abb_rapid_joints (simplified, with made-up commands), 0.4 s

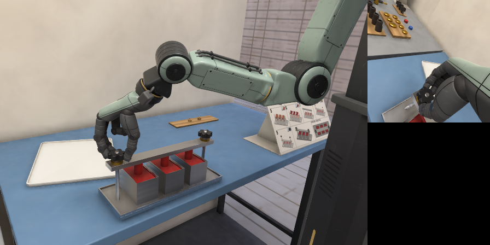R joints -98 11 93 -23 -73 39, 60 569 146, 1 1 -100, 49 87 2, 30, tips 19 30 149, 31 80 150, 8 79 149, -13 48 79. Torso joints 810. Base. Camera -562 523 448, 93 -17 -33, -16 -99 6
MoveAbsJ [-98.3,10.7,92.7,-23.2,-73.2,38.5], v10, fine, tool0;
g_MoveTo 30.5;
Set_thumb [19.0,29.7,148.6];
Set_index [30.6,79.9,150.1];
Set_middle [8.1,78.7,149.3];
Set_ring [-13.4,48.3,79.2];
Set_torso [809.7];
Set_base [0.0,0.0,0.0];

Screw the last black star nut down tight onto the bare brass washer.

MoveAbsJ [-98.3,10.8,92.5,-23.2,-73.0,38.5], v10, fine, tool0;
g_MoveTo 9.3;
Set_thumb [22.3,62.2,138.8];
Set_index [28.4,62.7,144.9];
Set_middle [7.9,66.1,144.3];
Set_ring [-13.4,48.4,73.0];
Set_base [-0.1,0.0,0.0];
